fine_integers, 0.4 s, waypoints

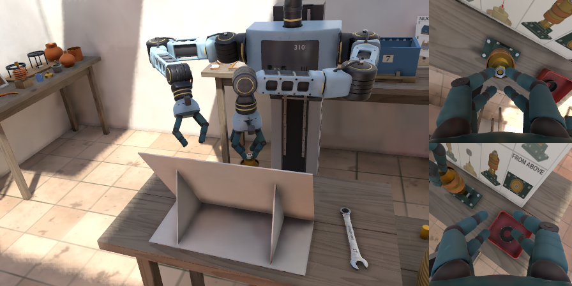R 451 -246 957, 47 33 -82, 58 -82 0, 39, tips 19 -28 131, 19 28 131, -19 27 131, -19 -27 131. L 461 -63 947, 0 0 -100, 40 -91 0, 14, tips 19 15 131, 19 -16 131, -19 -14 131, -19 14 131. Base. Camera 1336 197 1503, -80 -34 -50, -34 94 -9
45122,-24619,95723,-27040,-8588,-8509,3930,1854,-2777,13117,1857,2773,13119,-1857,2713,13080,-1857,-2704,13081,46137,-6260,94653,-30715,-6483,38,1399,1855,1456,13113,1857,-1562,13125,-1857,-1418,13089,-1857,1401,13104,0,0,0

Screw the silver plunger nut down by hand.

45114,-24632,95726,-27044,-8587,-8515,3900,1854,-2803,13115,1857,2750,13117,-1857,2700,13105,-1857,-2693,13063,46387,-4282,94647,-29415,11105,111,0,1845,1115,13020,1857,-982,12912,-1857,-1412,13094,-1857,1394,13108,-4,10,1
